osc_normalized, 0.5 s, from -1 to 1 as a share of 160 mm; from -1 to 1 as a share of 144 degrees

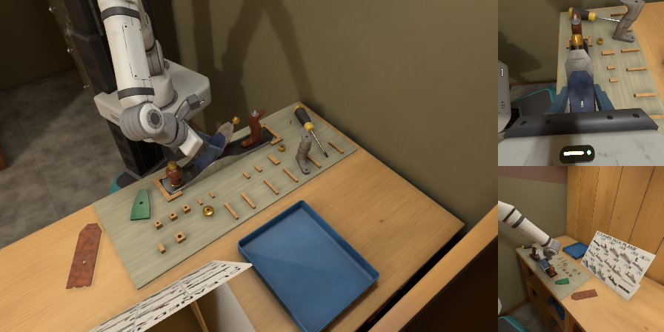R 467 -153 899, 21 66 -72, 95 -30 0, 48. Camera 893 -594 1510, -38 54 -75, 81 58 1

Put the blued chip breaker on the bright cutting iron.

[0.002, 0.004, -0.006, 0.000, 0.000, 0.000, -0.15]
